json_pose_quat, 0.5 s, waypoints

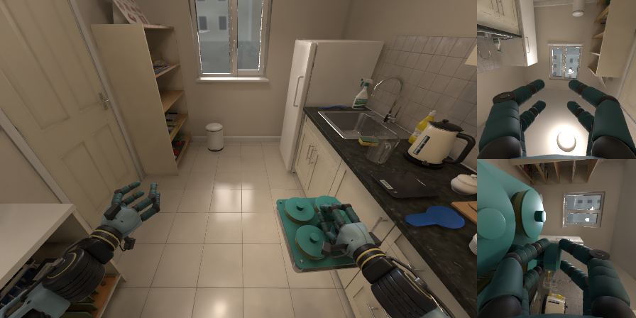R 492 -258 691, 98 16 -14, 14 3 99, 11, tips 19 -16 131, 19 11 130, -19 11 129, -19 -18 131. L 517 259 744, 98 -17 -1, 17 98 0, 34, tips 19 25 131, 19 -25 131, -19 -25 131, -19 25 131. Base. Head 0 34. Camera 144 -1 1111, 82 0 -57, 0 -100 0
{"right": {"position": [0.492, -0.258, 0.691], "rotation": [0.427, 0.489, 0.575, 0.499], "gripper": 0.011, "thumb": [0.019, -0.016, 0.131], "index": [0.019, 0.011, 0.130], "middle": [-0.019, 0.011, 0.129], "ring": [-0.019, -0.018, 0.131]}, "left": {"position": [0.517, 0.259, 0.744], "rotation": [0.702, 0.062, 0.707, -0.061], "gripper": 0.034, "thumb": [0.019, 0.025, 0.131], "index": [0.019, -0.025, 0.131], "middle": [-0.019, -0.025, 0.131], "ring": [-0.019, 0.025, 0.131]}, "base": [0.000, 0.000, 0.000], "head": [0.001, 0.602]}

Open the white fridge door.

{"right": {"position": [0.491, -0.257, 0.695], "rotation": [0.428, 0.488, 0.574, 0.500], "gripper": 0.000, "thumb": [0.019, 0.012, 0.116], "index": [0.019, -0.024, 0.105], "middle": [-0.019, -0.023, 0.105], "ring": [-0.019, 0.023, 0.104]}, "left": {"position": [0.516, 0.259, 0.744], "rotation": [0.703, 0.061, 0.706, -0.061], "index": [0.019, -0.026, 0.131], "middle": [-0.019, -0.026, 0.131]}, "base": [0.011, 0.000, 0.001]}
